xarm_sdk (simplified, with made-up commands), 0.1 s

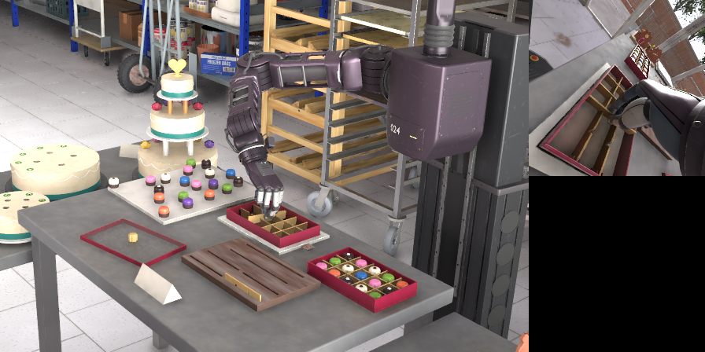R 418 -94 31, 10 2 -99, -14 99 0, 0, tips 12 33 105, 20 46 106, 5 45 105, -8 34 54, -18 33 49. Base. Camera 1372 1408 828, -49 -79 -37, -85 52 3
arm.set_servo_cartesian([417.5, -93.9, 31.4, 179.9, 5.9, -172.2])
arm.set_gripper_position(0)
arm.move_thumb(12.4, 33.3, 105.0)
arm.move_index(19.8, 45.7, 105.6)
arm.move_middle(5.0, 45.4, 105.3)
arm.move_ring(-7.9, 33.8, 54.2)
arm.move_little(-18.0, 33.2, 48.6)
base.move(0.0, 0.0, 0.0)

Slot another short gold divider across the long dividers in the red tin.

arm.set_servo_cartesian([417.9, -94.2, 32.6, 180.0, 3.0, -172.2])
arm.move_thumb(13.5, 41.4, 103.2)
arm.move_index(18.9, 41.3, 105.0)
arm.move_middle(5.1, 40.3, 104.5)
arm.move_ring(-7.9, 33.8, 51.7)
arm.move_little(-18.0, 33.2, 47.1)
